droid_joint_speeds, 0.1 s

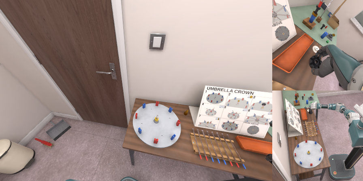R joints 10 64 -6 88 28 -87 80, 463 -589 84, 0 0 -100, 18 -98 0, 48, tips 15 15 124, 24 78 126, 6 78 125, -10 43 56, -22 42 51. Torso joints 659. Base. Camera 131 22 638, 70 26 -67, 34 -94 0

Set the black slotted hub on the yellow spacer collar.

[-0.10, 0.01, 0.02, 0.69, 0.09, -0.20, -0.05, 0.65, 0.000, 0.000, 0.000, 0.000, 0.000, 0.000, 0.000, 0.000, 0.000, 0.000, 0.000, 0.000, 0.000, 0.000, 0.000, -0.001, 0.000, 0.000, 0.00]
